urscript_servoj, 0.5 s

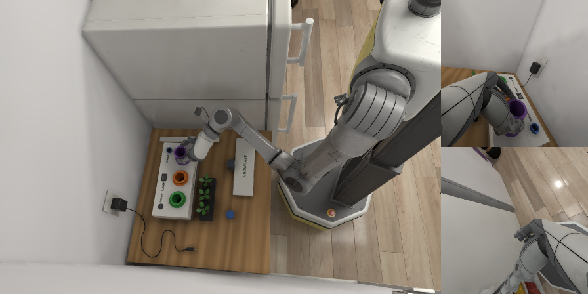R joints -48 31 -40 111 115 28 34, 118 -189 803, 81 51 -29, 7 -58 -81, 104, tips 9 -10 133, 25 112 135, 7 113 135, -11 113 131. L joints 9 13 -18 96 -43 -88 143, 609 388 1032, 76 21 -62, 29 -96 3, 29, tips 13 -18 134, 16 -78 136, 7 -49 68, -11 -47 61. Torso joints 944. Base. Camera 182 645 2046, 27 -30 -92, -90 -41 -13
servoj([-0.8379, 0.5491, -0.6902, 1.9338, 2.0006, 0.4861, 0.5895]) # right
rq_move(0) # right
set_thumb([0.009, -0.010, 0.133]) # right
set_index([0.025, 0.112, 0.135]) # right
set_middle([0.007, 0.113, 0.135]) # right
set_ring([-0.011, 0.113, 0.131]) # right
servoj([0.1525, 0.2321, -0.3058, 1.6819, -0.7480, -1.5315, 2.4946]) # left
rq_move(185) # left
set_thumb([0.013, -0.018, 0.134]) # left
set_index([0.016, -0.078, 0.136]) # left
set_middle([0.007, -0.049, 0.068]) # left
set_ring([-0.011, -0.047, 0.061]) # left
set_torso([0.944])
set_base([0.000, 0.000, 0.0000])

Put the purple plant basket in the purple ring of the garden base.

servoj([0.1317, 0.2201, -0.3163, 1.5829, -0.7817, -1.4485, 2.5870]) # left
rq_move(221) # left
set_thumb([0.014, -0.030, 0.132]) # left
set_index([0.018, -0.066, 0.133]) # left
set_middle([0.007, -0.048, 0.068]) # left
set_ring([-0.011, -0.046, 0.061]) # left
set_base([0.000, 0.000, -0.0005])
